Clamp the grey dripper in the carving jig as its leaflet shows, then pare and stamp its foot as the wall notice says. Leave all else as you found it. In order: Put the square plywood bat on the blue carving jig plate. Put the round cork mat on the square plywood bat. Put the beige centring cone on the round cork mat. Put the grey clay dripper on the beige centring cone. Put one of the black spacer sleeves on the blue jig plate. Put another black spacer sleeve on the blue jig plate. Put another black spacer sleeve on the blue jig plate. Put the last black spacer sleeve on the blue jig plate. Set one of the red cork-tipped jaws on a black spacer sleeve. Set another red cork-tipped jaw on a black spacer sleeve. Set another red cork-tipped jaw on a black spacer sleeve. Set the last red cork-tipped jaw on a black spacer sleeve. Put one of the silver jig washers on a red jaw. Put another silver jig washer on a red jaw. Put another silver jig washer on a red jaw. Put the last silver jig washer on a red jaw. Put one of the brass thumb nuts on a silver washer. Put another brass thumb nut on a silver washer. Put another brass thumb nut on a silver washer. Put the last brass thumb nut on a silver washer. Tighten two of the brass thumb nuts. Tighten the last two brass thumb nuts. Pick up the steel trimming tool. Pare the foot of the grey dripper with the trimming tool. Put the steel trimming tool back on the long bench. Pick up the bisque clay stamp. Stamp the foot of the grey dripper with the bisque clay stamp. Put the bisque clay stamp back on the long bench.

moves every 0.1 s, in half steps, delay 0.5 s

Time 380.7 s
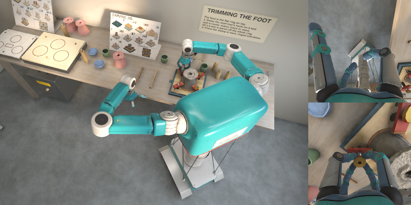C559 R554788500500600500470500405024t500481622i519500622m500519622r481500622e626738488 L464772415500600500464500593022t500518611i594500610m500483611r406500610e440709347

R500510500
Rt500509496m501485493
R500496498
hold
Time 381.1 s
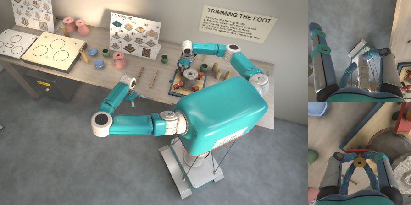C559 R554791499500600500470500405024t500481622i519500622m500519622r481500622e626739487 L464772415500600500464500593022t500518611i594500610m500483611r406500610e440709347

Rt500507497i490500495m501488495r510500496
Rt500502499i496500499m500496499r503500499
Rt500499500i501500500m500501500r499500500
Rt500498500i502500500m500502500r498500500
Rt500497500i503500500m500503500r497500500
Rm500503500
Ri502500500
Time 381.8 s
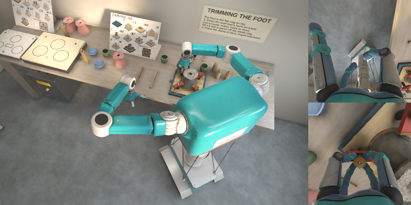C559 R554793500500600500470500405026t500481622i519500622m500520623r480500623e626740487 L464772415500600500464500593022t500518611i594500610m500483611r406500610e440709347

Rt500498500i502500500m500502500r498500500
Rt500498500i502500500m500502500r498500500
Ri502500500r498500500
Rt500498501i502500501
hold
Rr499500501
R500494498t500497500i503500500m500504500r496500500
R500474502i503500500
R499446504r497500500
R500418508
